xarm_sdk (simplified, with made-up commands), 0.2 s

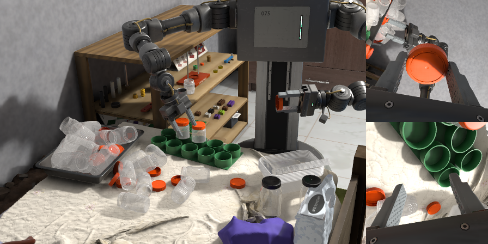R 481 -333 148, -7 38 -92, -74 60 31, 62. L 480 11 268, 26 -97 0, 26 7 96, 55. Base. Camera 1983 2 923, -88 -20 -44, -20 98 -5
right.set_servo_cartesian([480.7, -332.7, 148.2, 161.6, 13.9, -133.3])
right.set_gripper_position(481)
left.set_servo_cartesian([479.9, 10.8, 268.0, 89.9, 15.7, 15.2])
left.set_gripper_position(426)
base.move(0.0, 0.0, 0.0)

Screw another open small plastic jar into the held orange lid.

right.set_servo_cartesian([477.6, -370.5, 132.7, 170.0, 8.1, -134.2])
left.set_servo_cartesian([479.9, 10.8, 268.0, 90.0, 15.6, 15.3])
left.set_gripper_position(348)
base.move(0.1, 0.0, 0.0)
